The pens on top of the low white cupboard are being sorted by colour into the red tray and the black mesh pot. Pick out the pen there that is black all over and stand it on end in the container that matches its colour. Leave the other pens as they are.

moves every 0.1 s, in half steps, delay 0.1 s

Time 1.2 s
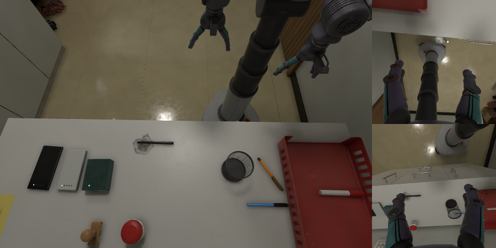C567 R515594346500600500600500498083t500450596i508549597m492549597e506506378 L572603330500600500400500502083t500550596i508451597m492451597e622536338

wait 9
R498500496500502500500
R486508481500516500500t500504500i500496500m500496500
R472516462498534499500t500507500i500493500m500493500
R462524446497546501500t500510497i500490497m500490497
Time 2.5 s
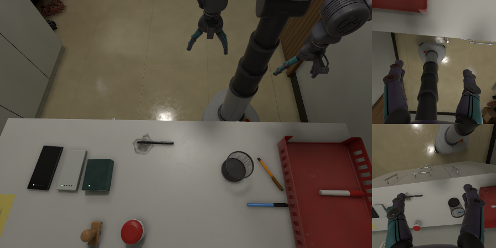C567 R513595343500600500599500489083t500452596i508547597m492547597e506507377 L572603330500600500400500502083t500550596i508451597m492451597e622536338

R456528440497554501500t500511493i500490493m500490493
R452534435498558499500t500509492i500489491m500489491
R452538432498560499500t500509491i500490490m500490490
R453540433496562499500t500509493i500490493m500490493
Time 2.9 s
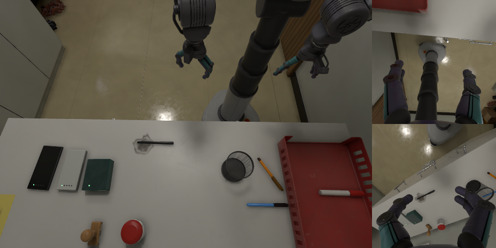C567 R503602330500600499587499450057t500465590i508533590m492533590e504514366 L572603330500600500400500502083t500550596i508451597m492451597e622536338

R454544436496562499500t500510495i500490496m500490496
R453548437497560498500t500508497i500490498m500490498
R455550438497560498500t500508499i500495499m500495499
R458554441497560498500t500507500i500495500m500495500
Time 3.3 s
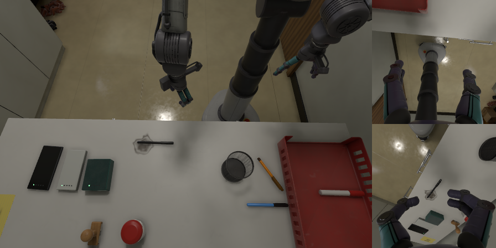C567 R492612315500600496555497416035t500475584i508521585m492521585e501526354 L572603330500600500400500502083t500550596i508451597m492451597e622536338

R462558446497558498500t500504499i500499499m500499499
R468558455498554499500t500510496i500493497m500493497
R474556463498548499500t500498500i500498500m500498500
R482550473497540498500t500500501
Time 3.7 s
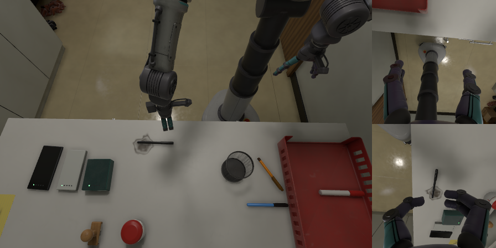C567 R484625304500600496515496401022t500484582i508517583m492517583e500543346 L572603330500600500400500502083t500550596i508451597m492451597e622536338

R489542483497532498500t500502500i500496500m500496500
R494524494498518499500t500512495i500489496m500489496
R498508499t500501500i500499500m500499500
Rt500496502i500504501m500504501
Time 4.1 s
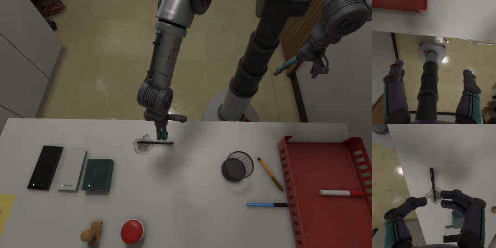C567 R482632301500600494495494400012t500488581i508511583m492511583e501555343 L572603330500600500400500502083t500550596i508451597m492451597e622536338

R500498500
R500500500
R500508500e500508500 L502508501e500508500
R500522500e500524500 L502524501e500524500
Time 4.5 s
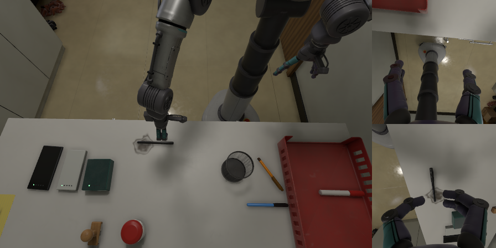C567 R482633301500600494495494400024t500482584i508517584m492517584e501555343 L572603330500600500400500502083t500550596i508451597m492451597e622536338

R500538500e500538500 L500538500e500538500
R500550500e500548500 L500548500e498546499
R500550500e500550500 L500550500e498546499
R500544500e500544500 L499546502e498544499
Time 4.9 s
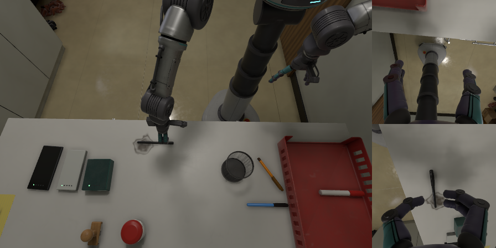C567 R482642301500600494495494400024t500481584i508517584m492517584e501563343 L573613330500600500400500503083t500550596i508451597m492451597e622543337

R500538500e500538500 L499538502e500540500
R500538500e500538500 L500538500e500538500
R500532500e500532500 L502532501e502536501
R500518500e499518502 L502518501e503526502
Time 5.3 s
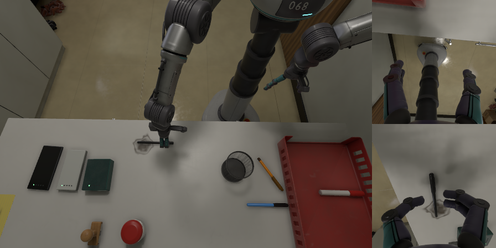C567 R482651301500600494496494400025t500481584i508517584m492517584e501572343 L572622330500600500400500502083t500550596i508451597m492451597e622553337

hold
hold
hold
hold
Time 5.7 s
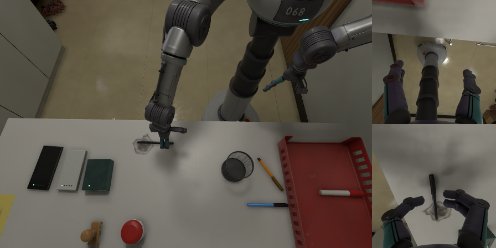C567 R482652301500600494496494400025t500481584i508517584m492517584e501575343 L573623330500600500400500503083t500550596i508451597m492451597e622556337

R502504501
R504516501
R506530499
R506536499
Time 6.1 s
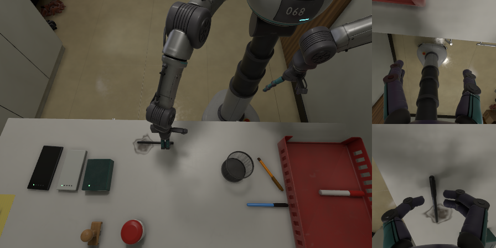C567 R483655301500600494495494400025t500482584i508517584m492517584e501576343 L573623330500600500400500503083t500550596i508451597m492451597e622556337

R503538499
R502534501
R502528501
R500522500
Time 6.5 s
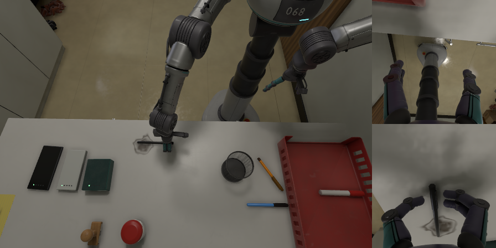C567 R483663301500600494496494400025t500482584i508517584m492517584e502584343 L573623330500600500400500502083t500550596i508451597m492451597e622556337

R500516500
R500508500
hold
hold
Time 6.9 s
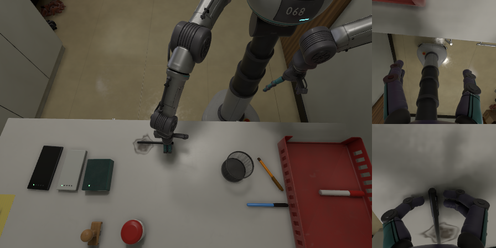C567 R483665301500600494495494400024t500482584i508517584m492517584e502588343 L573623330500600500400500502083t500550596i508451597m492451597e622556337

R500506500
R500508500t500501501
R500508500
L498500499
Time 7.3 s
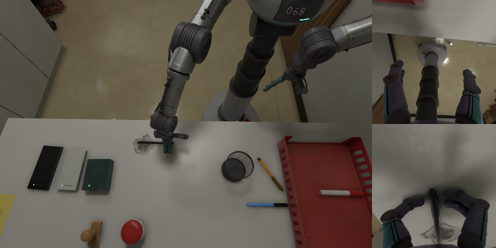C567 R483666301500600494495494400024t500482582i508517584m492517584e502589343 L573623331500600500400500502083t500550596i508451597m492451597e622556337

Rt500500503
R500506500499500502500m500500501
Rt500500504
hold
Rt500501503i500499500m500498500
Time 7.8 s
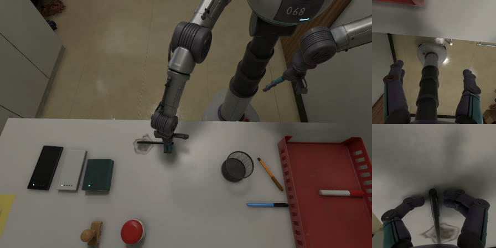C567 R483666301499600494495494400024t500482583i508517584m492517585e503589343 L573623331500600500400500502083t500550596i508451597m492451597e622556337

Rt500504502i500495501m500495500
hold
Ri500495500m500495500
Ri500495500m500495500
Ri500495500m500495500
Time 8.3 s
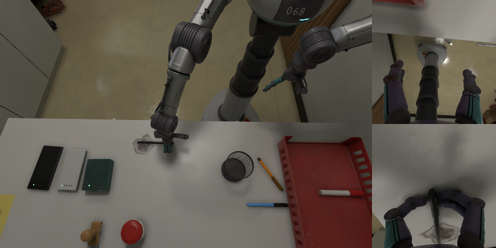C567 R483666301499600494496494400017t500485582i508513585m492513585e503589343 L573623330500600500400500502083t500550596i508451597m492451597e622556337

Rt500502501i500495500m500495500
Ri500495500m500495500
Rt500503502i500495501m500495501
Rt500503502i500496501m500496501
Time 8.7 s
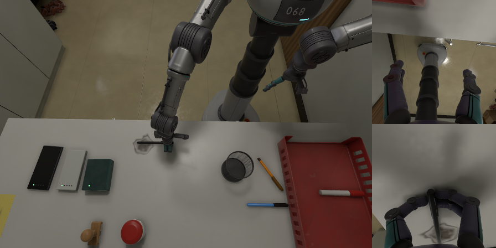C567 R483666301499600494496494400010t500487582i508508584m492508584e503589343 L573623330500600500400500502083t500550596i508451597m492451597e622556337

Rt500499502m500501501
Rt500503499i500497498m500497498
Rt500508495i500493495m500493495
Rt500512492i500491493m500490493
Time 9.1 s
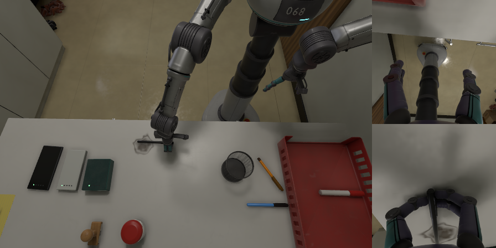C567 R483666300499600494496494400007t500488583i508506584m492506584e503589343 L573623330500600500400500502083t500550596i508451597m492451597e622556337

R501504503t500511494i500491495
R501492503t500511495m500490495
R502476501
R504456498498502496500i500490494
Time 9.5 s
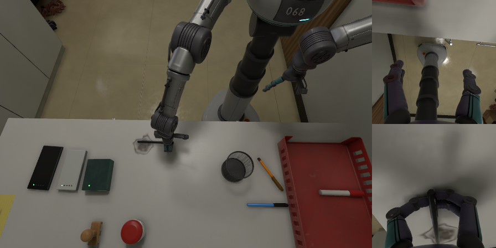C567 R483665301499600494496494400005t500490582i508506584m492506583e502588343 L572623330500600500400500502083t500550596i508451597m492451597e622556337

R509442497494506491500
R517430492486512481500
R527420489479518469500
R537410484477520463500
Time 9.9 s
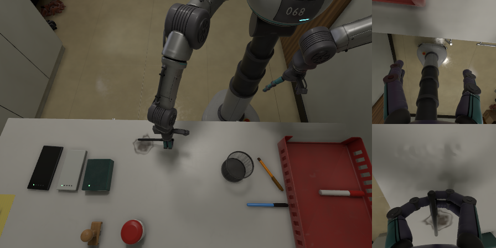C567 R486654300506599488490489401005t500490582i508506584m492506585e499575344 L573623330500600500400500502083t500550596i508451597m492451597e622556337

R548406479476522457500
R558408474475522455500
R565414471478522454500
R570420467481520453500
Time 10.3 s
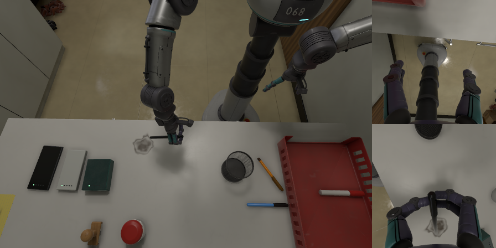C567 R496634295532589467469477408005t500490582i508506584m492506585e492562352 L573623330500600500400500502083t500550596i508451597m492451597e622556337

R577426464482518455500
R583436462483516453500t500510493m500489492
R587444459483514453500
R588452458486512452500
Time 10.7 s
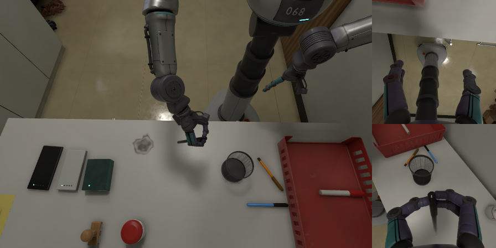C567 R513617286554568450448480417005t500490582i508506584m492506585e489559355 L573623330500600500400500502083t500550596i508451597m492451597e622556337

R588462458488510453500
R584474460489508459500
R577482464491506463500
R566490469492504468500
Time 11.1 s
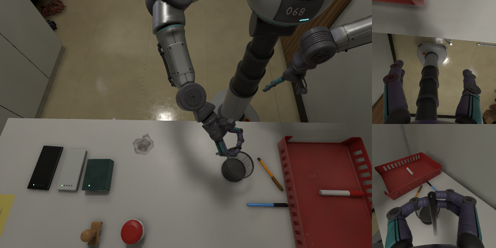C567 R533608277568541440437491423004t500490582i508506584m492506584e491567351 L572623330500600500400500502083t500550596i508451597m492451597e622556337

R554496476493504474500
R531500487
hold
hold
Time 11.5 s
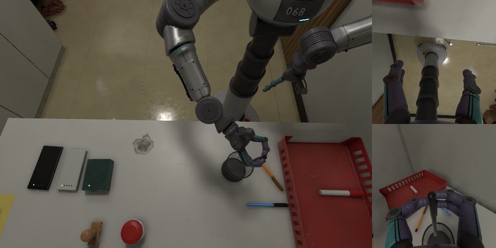C567 R544607271573526436434500425004t500490582i508506584m492506584e494575347 L573623330500600500400500502083t500550596i508451597m492451597e622556337

hold
R501522498506500506500
R502548494511500512500
R502566494511500512500
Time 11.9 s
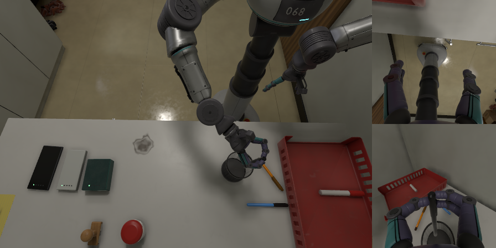C567 R544610271572529437434500425004t500490582i508506584m492506584e495575346 L572623330500600500400500502083t500550596i508451597m492451597e622556337

R501574496508500510500
R498572499
R500566500
R502556501
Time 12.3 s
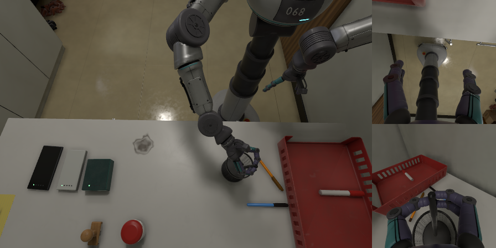C567 R544626270570536439434500425004t500490582i508506584m492506584e500582343 L572623330500600500400500502083t500550596i508451597m492451597e622556337

R500546500
R500536500
R499526502
R501512503
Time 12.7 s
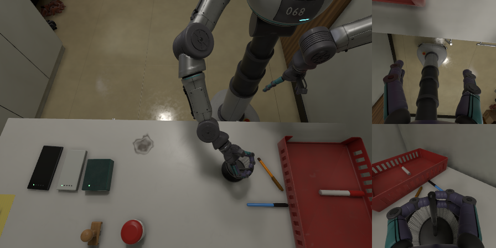C567 R544635270570536439434500425004t500490582i508506584m492506584e503590343 L573623330500600500400500502083t500550596i508451597m492451597e622556337

hold
hold
R500506500t500508496i500492496m500492495
R501506498t500503499i500497499m500497499
Rt500499500i500499500m500500501
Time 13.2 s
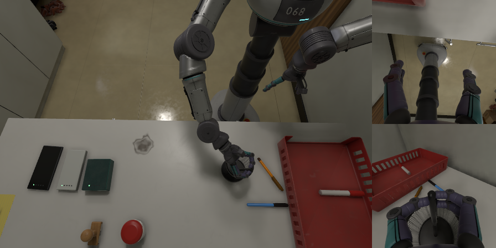C567 R544636270570536439434500425004t500490582i508506584m492506584e504591343 L573623330500600500400500502083t500550596i508451597m492451597e622556337

Ri500501500m500501500
Rt500499499
R499498502i500501499m500501499
R491490511t500497499i500503499m500503499
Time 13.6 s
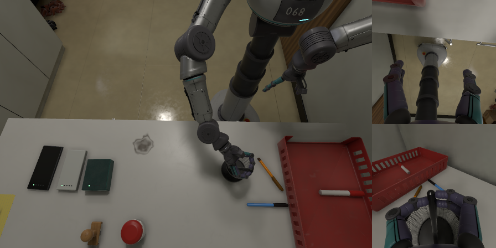C567 R544637270570536439434500425007t500488582i508507585m492507585e505592342 L572623330500600500400500503083t500550596i508451597m492451597e622556337

R478480519t500493501i500508500m500508500
R468468527t500490501i500511500m500512500
R463458533t500489503i500513501m500513501
R458446537t500489501i500513500m500513500
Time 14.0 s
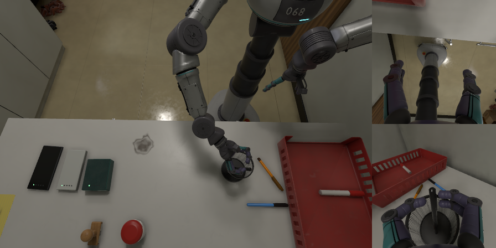C567 R540633274570536439434500425019t500483583i508513584m492513584e498588345 L572623330500600500400500502083t500550596i508451597m492451597e622556337

R457438539t500491501i500511501m500511501
R462440535t500495500m500507500
R469448528t500498500i500504500m500504500
R483470515
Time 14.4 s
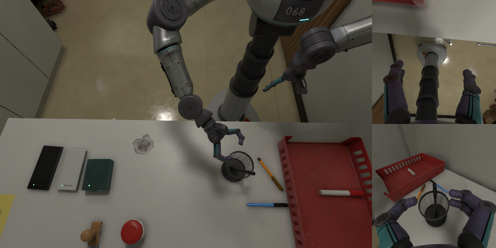C567 R531620281570536438434500425043t500472584i508526585m492526585e487577354 L572623330500600500400500502083t500550596i508451597m492451597e622556337

hold
R500498500
hold
hold
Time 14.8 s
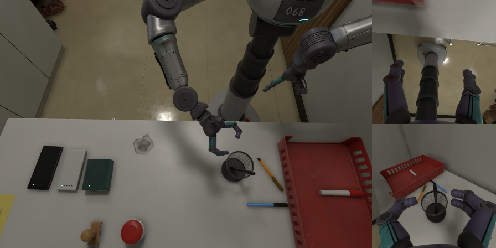C567 R529617283570536439434500425045t500471584i508527585m492527585e485574356 L573623330500600500400500502083t500550596i508451597m492451597e622556337

hold
hold
hold
hold
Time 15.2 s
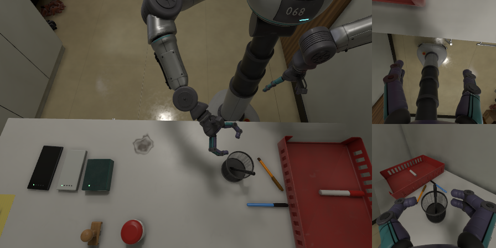C567 R529617283570536439434500425045t500471584i508527585m492527585e485574356 L572623330500600500400500503083t500550596i508451597m492451597e622556337

hold
hold
hold
hold
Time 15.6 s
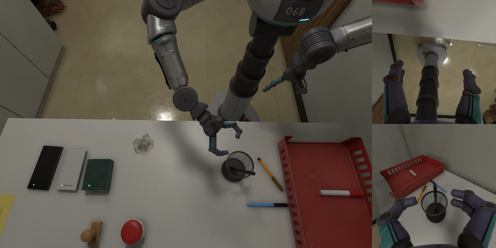C567 R529617283570536439434500425045t500471584i508527585m492527585e485574356 L572623330500600500400500503083t500550596i508451597m492451597e622556337

done
